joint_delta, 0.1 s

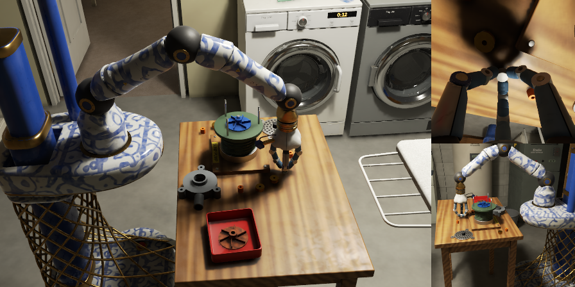R joints 17 51 15 79 -15 51 -80, 613 -73 827, 1 0 -100, 15 99 1, 13, tips 0 -16 146, 12 7 146, -12 7 146. Torso joints 508. Base. Camera 410 -1197 1784, -1 80 -61, 100 -3 -4

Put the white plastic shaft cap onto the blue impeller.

R505459508507508534497487t500510495i486492492m514492492 B500500500
